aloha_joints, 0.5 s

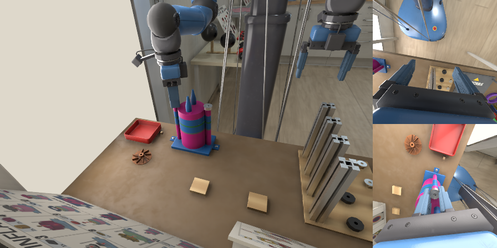R joints 1 -11 111 0 -101 -117, 368 -220 164, 0 0 -100, -90 -45 0, 23. L joints -19 -35 137 0 -102 19, 212 171 215, 0 0 -100, 0 100 0, 94. Torso joints 824. Base. Camera 830 22 462, -73 -33 -60, -36 93 -8
[-0.325, -0.614, 2.391, 0.000, -1.777, 0.325, 1.00, 0.018, -0.185, 1.945, 0.004, -1.760, -2.049, 0.24, 0.824, 0.000, 0.000, 0.000]

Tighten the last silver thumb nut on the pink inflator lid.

[-0.325, -0.613, 2.391, 0.000, -1.778, 0.325, 1.00, 0.017, -0.188, 1.943, 0.003, -1.752, -0.962, 0.14, 0.823, 0.000, 0.000, 0.000]
